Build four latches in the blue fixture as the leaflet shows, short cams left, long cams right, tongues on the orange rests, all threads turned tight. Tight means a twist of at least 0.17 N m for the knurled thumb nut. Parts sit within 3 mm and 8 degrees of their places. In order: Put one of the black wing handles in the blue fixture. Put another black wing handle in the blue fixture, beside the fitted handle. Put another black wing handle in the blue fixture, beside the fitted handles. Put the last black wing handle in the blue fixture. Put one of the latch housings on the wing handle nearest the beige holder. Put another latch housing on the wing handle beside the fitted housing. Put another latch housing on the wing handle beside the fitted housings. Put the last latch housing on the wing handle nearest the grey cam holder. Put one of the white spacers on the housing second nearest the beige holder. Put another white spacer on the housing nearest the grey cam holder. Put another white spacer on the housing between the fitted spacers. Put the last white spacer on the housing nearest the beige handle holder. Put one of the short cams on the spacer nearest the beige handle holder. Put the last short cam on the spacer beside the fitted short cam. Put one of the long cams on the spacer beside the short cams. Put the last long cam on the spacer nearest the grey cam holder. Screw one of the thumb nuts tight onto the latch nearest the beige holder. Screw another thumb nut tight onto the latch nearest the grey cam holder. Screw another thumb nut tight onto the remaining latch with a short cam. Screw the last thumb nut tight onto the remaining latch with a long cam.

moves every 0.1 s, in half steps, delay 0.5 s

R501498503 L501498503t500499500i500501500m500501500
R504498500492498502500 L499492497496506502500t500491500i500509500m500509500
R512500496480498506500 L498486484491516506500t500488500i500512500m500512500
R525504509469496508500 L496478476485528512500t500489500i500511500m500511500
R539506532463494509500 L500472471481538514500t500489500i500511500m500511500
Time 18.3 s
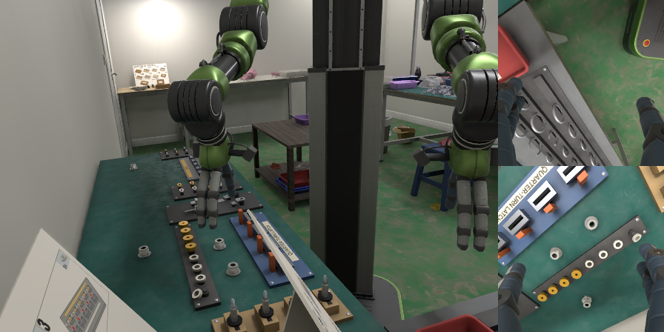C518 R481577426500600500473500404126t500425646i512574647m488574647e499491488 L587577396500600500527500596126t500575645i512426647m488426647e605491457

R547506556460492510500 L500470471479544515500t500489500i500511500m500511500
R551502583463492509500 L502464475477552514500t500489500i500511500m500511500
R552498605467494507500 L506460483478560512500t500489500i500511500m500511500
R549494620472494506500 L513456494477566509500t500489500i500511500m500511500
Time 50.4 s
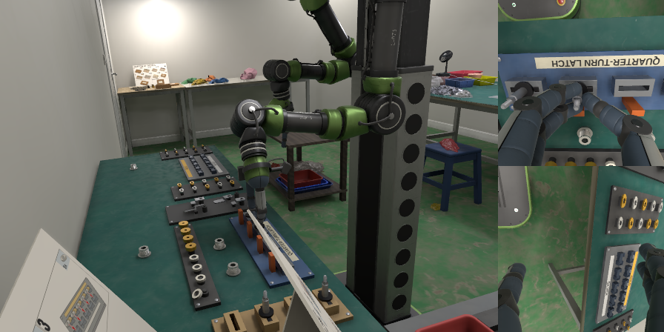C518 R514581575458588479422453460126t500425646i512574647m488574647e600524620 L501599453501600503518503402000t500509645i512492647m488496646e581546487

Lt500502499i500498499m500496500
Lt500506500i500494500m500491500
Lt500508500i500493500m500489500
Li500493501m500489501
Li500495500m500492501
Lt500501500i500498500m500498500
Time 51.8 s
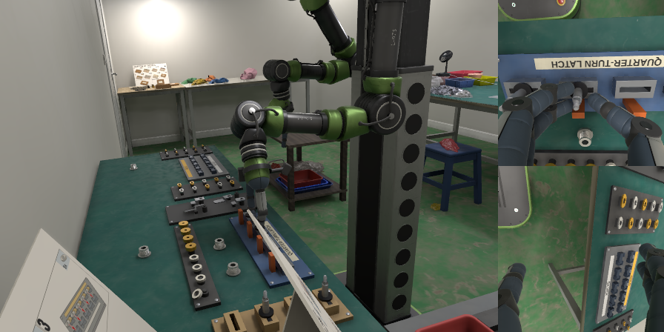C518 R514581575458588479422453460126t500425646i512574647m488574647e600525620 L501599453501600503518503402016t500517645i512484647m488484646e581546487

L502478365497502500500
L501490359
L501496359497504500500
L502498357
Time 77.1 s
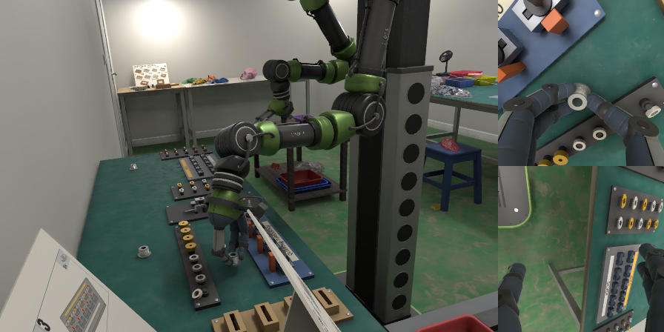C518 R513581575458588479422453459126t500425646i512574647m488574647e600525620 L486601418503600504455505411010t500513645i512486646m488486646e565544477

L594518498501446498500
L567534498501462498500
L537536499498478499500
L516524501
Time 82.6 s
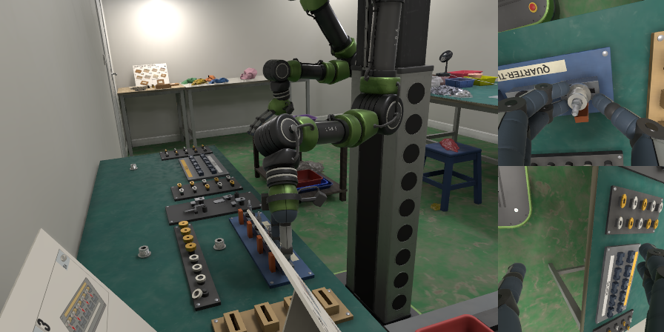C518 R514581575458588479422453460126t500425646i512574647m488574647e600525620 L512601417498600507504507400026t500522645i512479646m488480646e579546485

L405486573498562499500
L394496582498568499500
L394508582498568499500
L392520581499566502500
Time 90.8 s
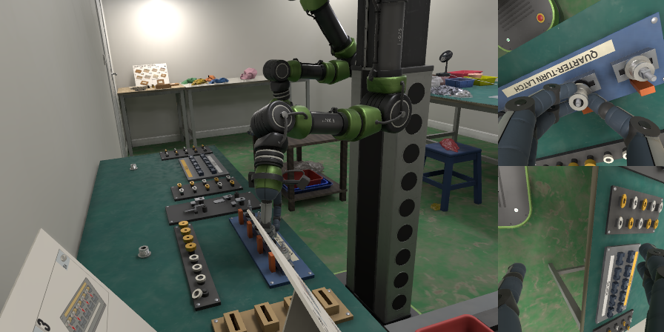C518 R514581575458588479422453460126t500425646i512574647m488574647e600525620 L506597435499600509478508403010t500514644i512487646m488487646e586546489

hold
hold
L502502501
hold
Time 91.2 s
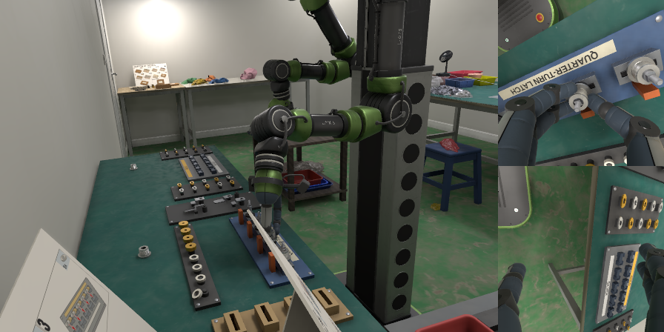C518 R514581575458588479422453460126t500425646i512574647m488574647e600524620 L506600435499600509478508403010t500514644i512487646m488487646e586546490

hold
Lt500496499i500503499m500504499
Lt500499500i500500501m500500501
Lt500502500i500498500m500498500
Lt500503500i500497500m500497500
Lt500504500i500496500m500496500
Lt500505500i500494500m500494500
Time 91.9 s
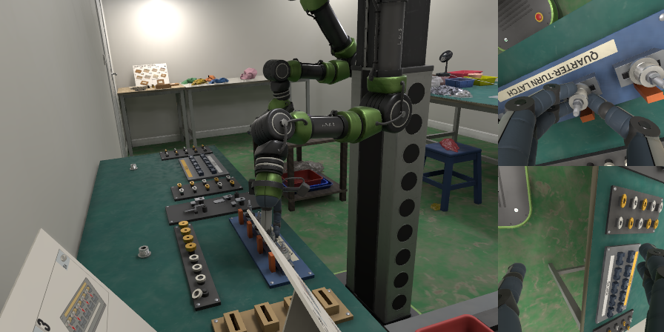C518 R514581575458588479422453460126t500425646i512574647m488574647e600524620 L506601435499600509478508403011t500515645i512487646m488486647e586546490

Lt500505500i500493500m500493500
Li500493501m500495500
Li500497501m500498500
hold
L500488500t500500501i500501500
L500470500
L497450500500502500500
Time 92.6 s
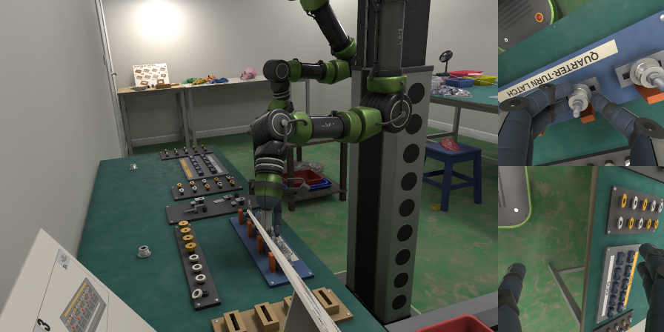C518 R514581575458588479422453460126t500425646i512574647m488574647e600525620 L506601435499600509478508403022t500520645i512481646m488481646e586546490

L490434500500504500500
L466440503500514500500
L428458506498526499500
L397478508498538499500
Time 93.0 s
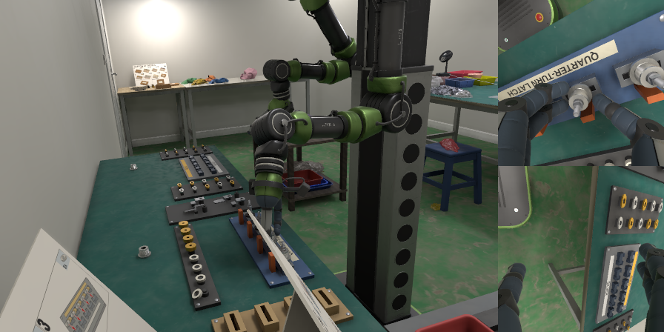C518 R514581575458588479422453460126t500425646i512574647m488574647e600525620 L506601435499600509478508403027t500522645i512478647m488478646e586546490

L377490509498542499500
L371496510498542499500
L369498509497542500500
L371498510499540502500
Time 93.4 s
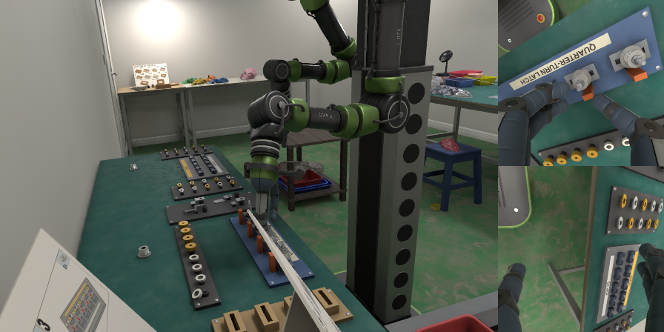C518 R514581575458588479422453460126t500425646i512574647m488574647e600524620 L503591435499600509474508404026t500522646i512479647m488478646e584546489

L371498510499540502500
L371500510499538502500
L371502510499538502500
L373510511498536503500
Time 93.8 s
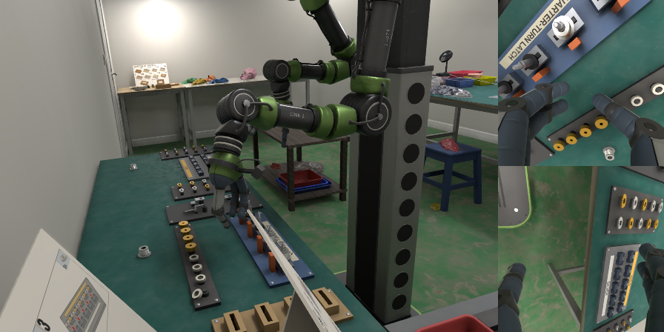C518 R513581575458588479422453460126t500425646i512574647m488574647e600524620 L480589437503600507449507414026t500522646i512479647m488478646e566545481

L375520511498534503500
L387536509498530503500
L402552507498526503500
L431558505499520502500
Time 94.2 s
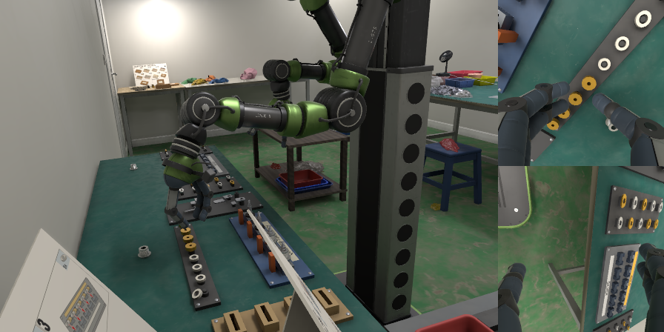C518 R514581575458588479422453460126t500425646i512574647m488574647e600524620 L460589438505600506433507426026t500522646i512479647m488478646e553541477

L459554503
L482538502
hold
hold
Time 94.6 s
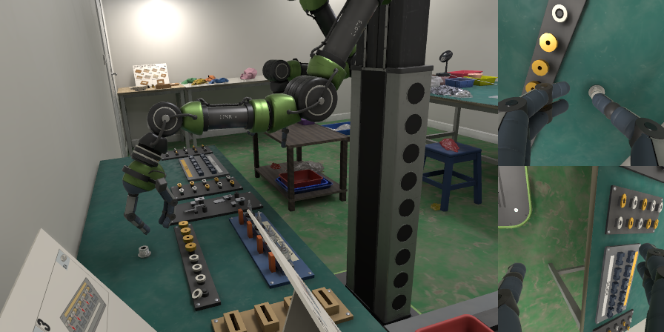C518 R513581575458588479422453460126t500425646i512574647m488574647e600524620 L439594440505600504419506441026t500522646i512479647m488478646e535532473

L504502501499500502500
hold
hold
L503510500
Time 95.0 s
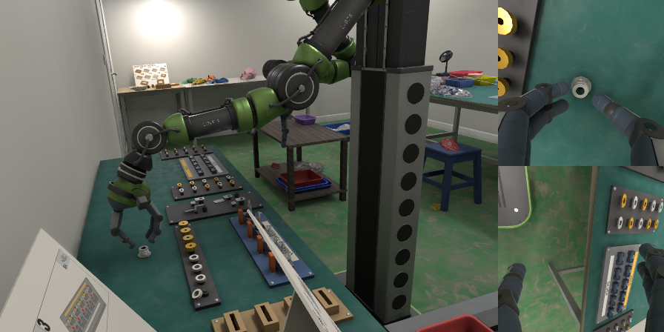C518 R513581575458588479422453460126t500425646i512574647m488574647e600524620 L432602440505600503416506447026t500522646i512479647m488478646e525525471

L503522500
L504530498
L504528501
L503518500
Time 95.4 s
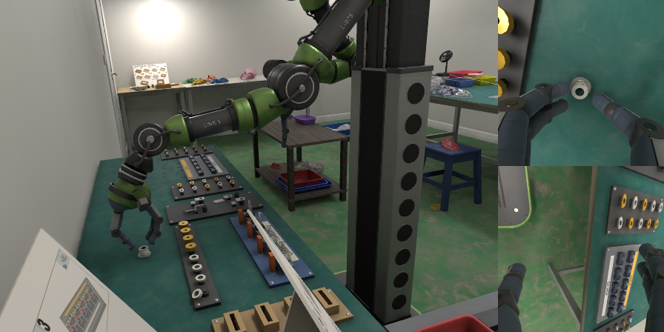C518 R514581575458588479422453460126t500425646i512574647m488574647e600524620 L432603440505600503416505447026t500522646i512479647m488478646e525525471

L502508501
hold
hold
hold
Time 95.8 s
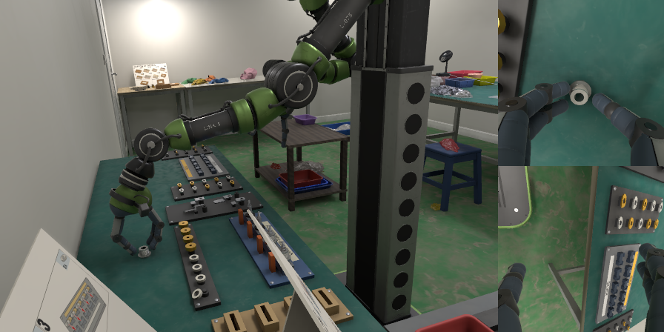C518 R513581575458588479422453460126t500425646i512574647m488574647e600524620 L432607440505600503416505447026t500522646i512479647m488478646e524524471

Lt500494500i500505500m500505500
hold
Lt500494500i500505500
Lt500494500i500505500m500505500
Lt500494500i500505500m500505500
Lt500499499i500501500m500505500
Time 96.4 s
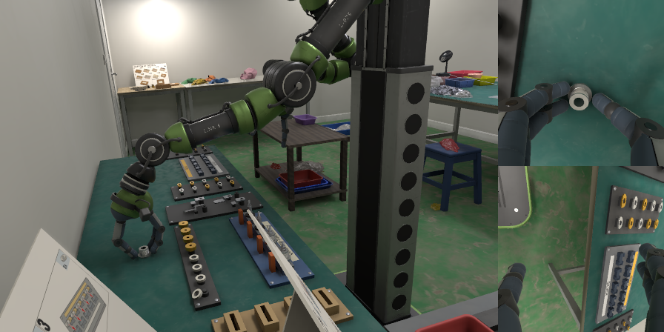C518 R513581575458588479422453460126t500425646i512574647m488574647e600524620 L432608440505600503416505447026t500522646i512479647m488478646e523523471

Lt500495498i500504499m500503499
Lt500491496i500507497m500506497
hold
hold
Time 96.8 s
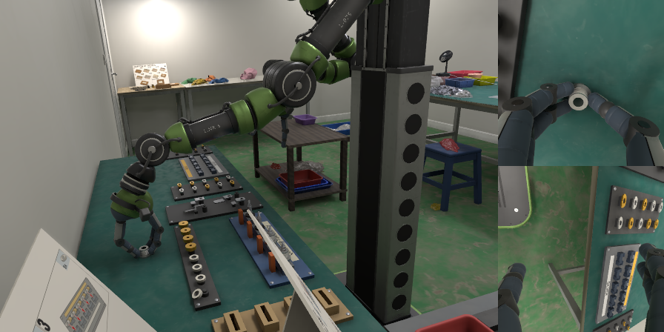C518 R513581575458588479422453460126t500425646i512574647m488574647e600524620 L432608440505600503416505447014t500515646i512484647m488484647e523523471

hold
hold
hold
hold
L503486500
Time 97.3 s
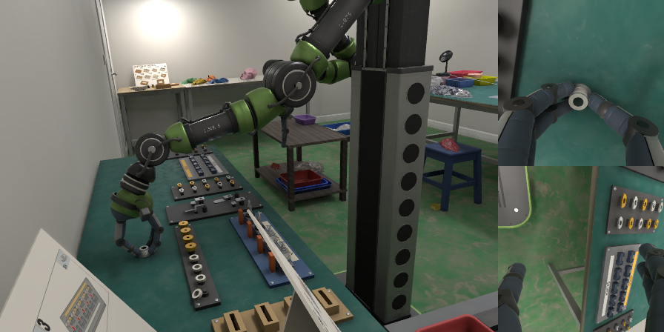C518 R513581575458588479422453460126t500425646i512574647m488574647e600524620 L432608440505600503416505447013t500514646i512484647m488484647e523523471

L503464500
L509434501499496502500
L521404505499490502500
L540388509500480500500
L560384512500470500500t500492497i500509497m500508497
L577394515501460498500t500491496i500510496m500509496
L595406518501452498500t500491496m500507497
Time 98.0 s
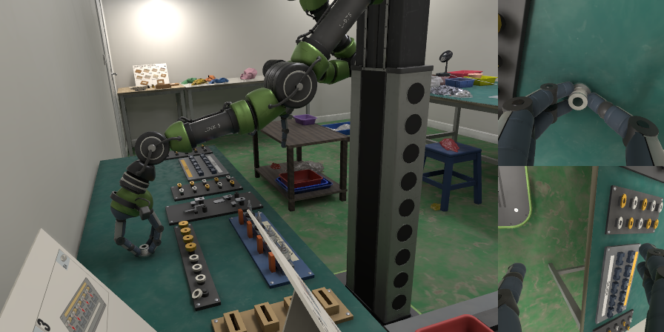C518 R513581575458588479422453460126t500425646i512574647m488574647e600524620 L432607440505600503416505447013t500514645i512484647m488484647e524524471

L608422520501444498500
L619440522501436498500m500506498
L625460524501432498500
L631478526501430498500
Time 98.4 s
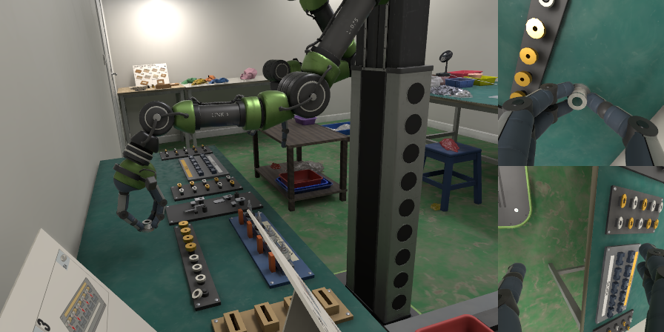C518 R514581575458588479422453460126t500425646i512574647m488574647e600524620 L437590441503600502421504439011t500513645i512485647m488485646e533531474

L634494525501428498500
L634506525500426497500
L632520524500426497500
L628534523500428497500
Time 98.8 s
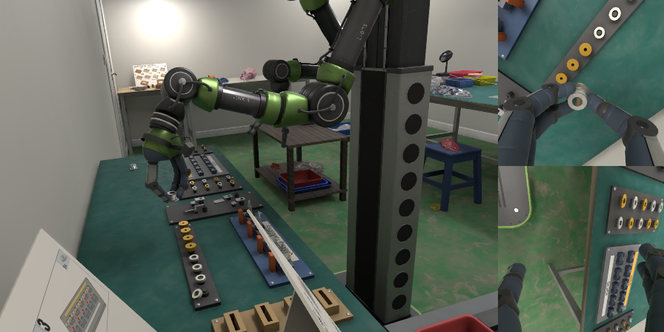C518 R513581575458588479422453460126t500425646i512574647m488574647e600524620 L454576444502600504443504418010t500513645i512485646m488486646e545538478

L616552520501436498500
L598568517501446498500
L570574512501460498500
L541564507500476497500
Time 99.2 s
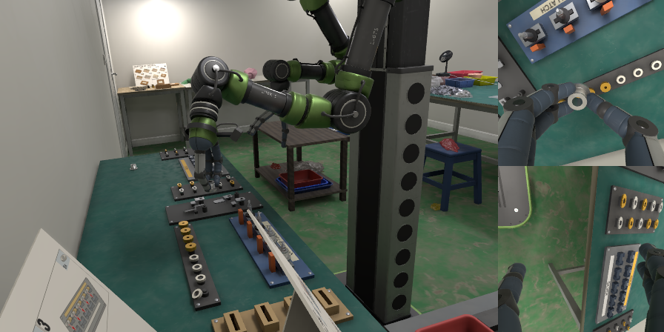C518 R513581575458588479422453460126t500425646i512574647m488574647e600525620 L476573449500600505481505402010t500513645i512485646m488486646e560543482

L519544504
hold
L502508501
hold
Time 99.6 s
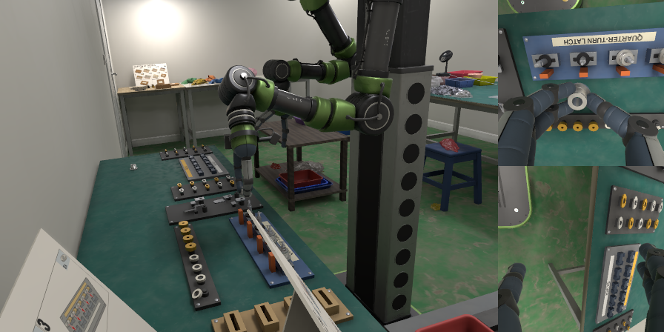C518 R514581575458588479422453460126t500425646i512574647m488574647e600525620 L496581452498600505519505402010t500513645i512485646m488486646e575546486

hold
hold
L501500498503500500500
L500504497506500499500
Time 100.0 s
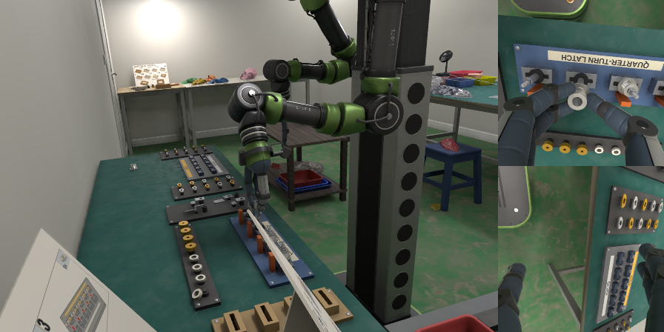C518 R514581575458588479422453460126t500425646i512574647m488574647e600525620 L501590453498600505529505405010t500513645i512485646m488486646e580546487

L500506497506500499500
L501510498506500499500
L500512500
L502514501
L502514501t500492498i500509497
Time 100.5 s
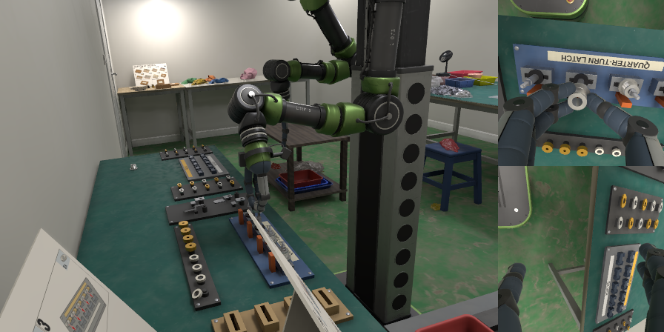C518 R514581575458588479422453460126t500425646i512574647m488574647e600524620 L501590453499600505529505405010t500513645i512485646m488486646e580546487

L502512501
L500512500
L500512500
L500514500
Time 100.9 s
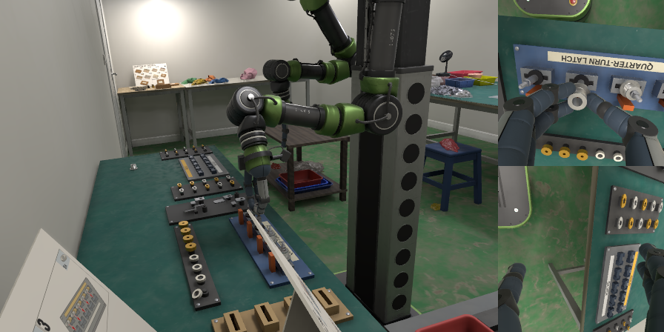C518 R514581575458588479422453460126t500425646i512574647m488574647e600524620 L501592453499600508529508405010t500513645i512485646m488486646e579546487

L503514500
L503514500
L502514501
L500514500
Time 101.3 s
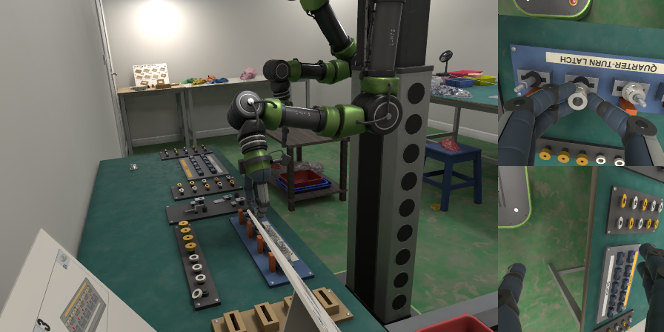C518 R514581575458588479422453460126t500425646i512574647m488574647e600524620 L501594453499600508529508405010t500513646i512486646m488486646e579546487

L500514500
L500512500
L502512501
L502512501
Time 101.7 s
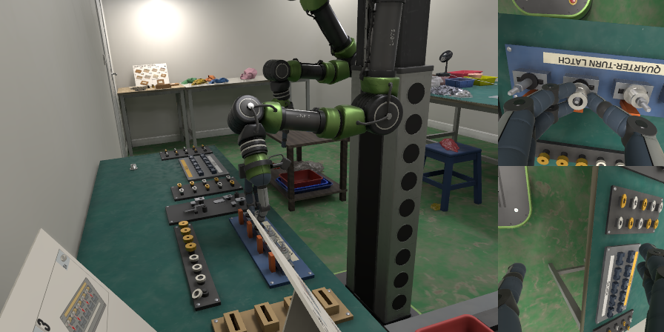C518 R514581575458588479422453460126t500425646i512574647m488574647e600525620 L501596453499600508529508405010t500513646i512486646m488486646e579546487

L502512501
L500510500
hold
L502498501
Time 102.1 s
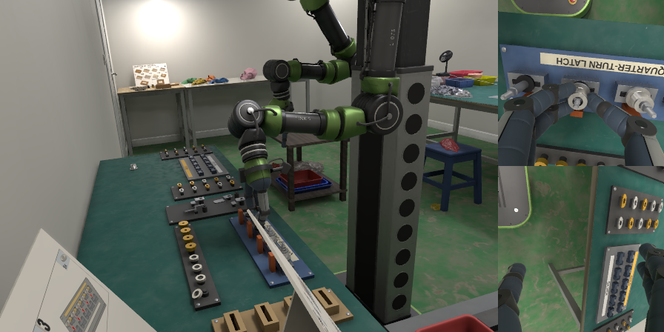C518 R514581575458588479422453460126t500425646i512574647m488574647e600525620 L501599453499600508529508405010t500513646i512486646m488486646e579546487

hold
hold
L500500500
hold
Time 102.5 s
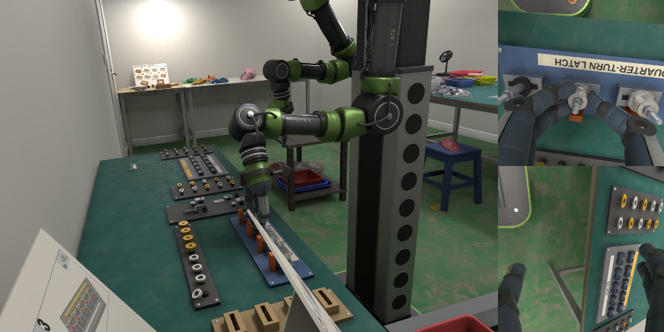C518 R514581575458588479422453460126t500425646i512574647m488574647e600524620 L501601453499600508529508405010t500513646i512486646m488486646e579546487

hold
R485500504496520509500t500501500i500499500m500499500 Li500508497
R463500508490542518500t500510500i500490500m500490500 L501496498t500496499i500504499m500502500
R428502516486574520500t500512500i500488500m500488500 L501478498t500501500i500499500m500499500
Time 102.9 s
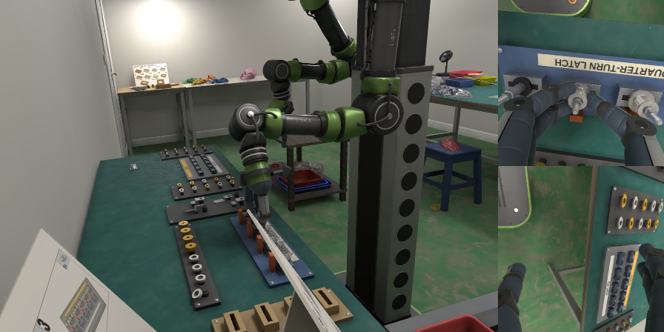C518 R514581575458588479422453460126t500425646i512574647m488574647e600525620 L501601453499600508529508405010t500513646i512486646m488486646e580546487

R399502519484596516500t500511500i500489500m500489500 L501456498t500502500i500498500m500498500
R376500523483608507500t500510499i500490499m500490499 L501432498t500503500i500497500m500497500
R367500526480610501500t500511500i500489500m500489500 L499414494t500504500i500496500m500496500
R360500529478606497500t500511500i500489500m500489500 L493398478498502499500t500507500i500495500m500494500
R360500529476602493500t500512500i500488500m500488500 L488390458i500497500m500497500
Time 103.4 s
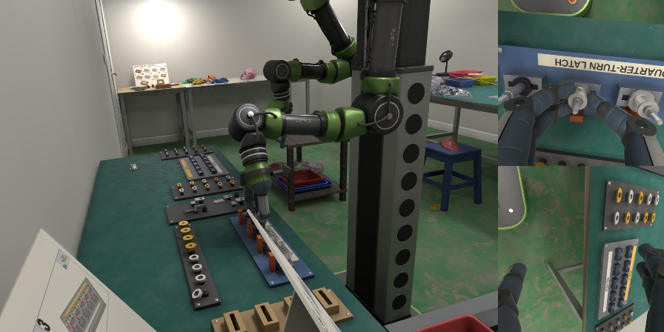C518 R511581576453586481420449468126t500428646i512571647m488571647e601524619 L501601453499600508529508405010t500513646i512486646m488486646e579546487

R359498531475598490500t500511500i500489500m500489500 L482394431497502500500
R361498532474594489500t500511500i500489500m500489500 L477408411497504500500
R359498533473592486500t500511500i500488500m500488500 L472430393496504499500
R361498532473590486500t500512500i500488500m500488500 L470448382494504498500
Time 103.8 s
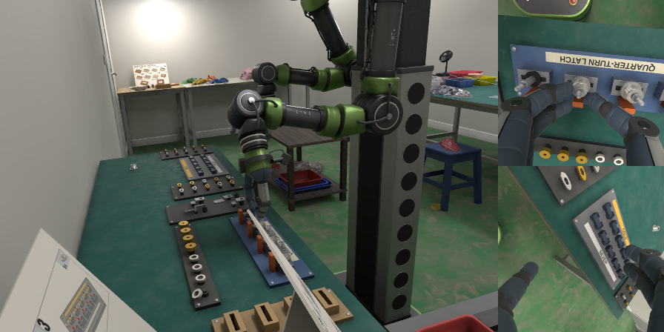C518 R492581580443582505421443522096t500443646i512556647m488556647e592533605 L501591453499600508529508405017t500516646i512482647m488483646e579546487

R359496533473588483500t500512500i500488500m500488500 L469468373494504498500m500500501
R359496533474586482500t500512500i500488500m500488500 L468482371493506500500
R359496533475586480500t500503500i500499500m500499500 L467492369
R359496533477586481500t500509497i500493498m500493498 L468496371494506501500
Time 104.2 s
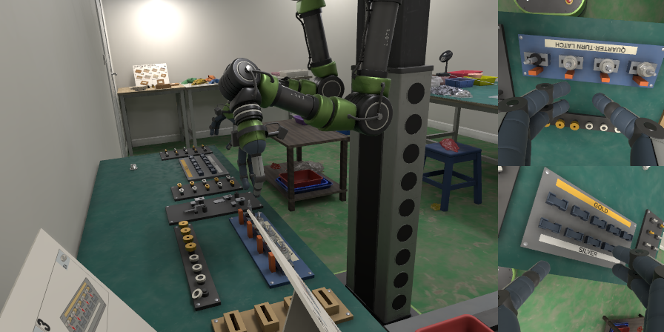C518 R468582585456587523446454570069t500456646i512543647m488543647e567544594 L498574443499600507528507404026t500522646i512479647m488479646e570545483

R361498535478586482500t500504500i500496500m500496500 L469498373494506501500
R361498535481586485500t500505500i500495500m500495500 L472502383493504500500
R362498533484586491500i500496501m500496501 L478506409494504501500
R362498533487586498500t500510497i500492498m500492498 L485508438
